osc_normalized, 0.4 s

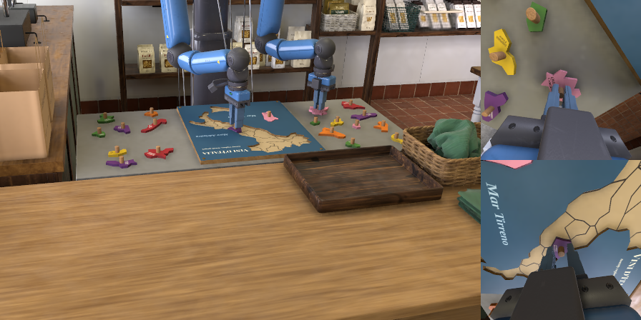R 420 -78 25, 0 0 -100, 99 15 0, 26. L 321 298 15, 0 0 -100, -88 -48 0, 11. Base. Camera 2019 -691 719, -84 33 -44, 35 94 4

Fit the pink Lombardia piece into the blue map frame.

[-0.052, -0.145, 0.119, 0.000, 0.000, 0.000, 0.20, 0.099, -0.107, 0.198, 0.001, 0.000, 0.223, 0.99, 0.000, 0.000, 0.000]
